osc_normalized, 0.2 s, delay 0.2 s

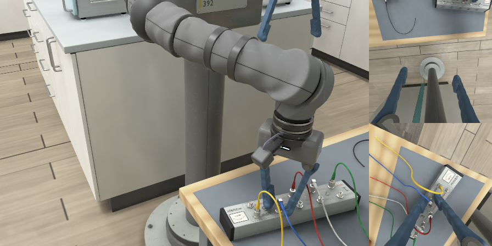R 709 -225 55, 0 0 -100, -84 -55 0, 20. L 416 2 262, 0 0 -100, -24 -97 0, 124. Camera 1103 -607 546, -77 37 -52, 43 90 -1

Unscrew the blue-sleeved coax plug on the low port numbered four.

[0.000, 0.000, 0.000, 0.000, 0.000, 0.000, 0.99, 0.000, 0.000, 0.000, 0.000, 0.000, 0.000, -1.00]
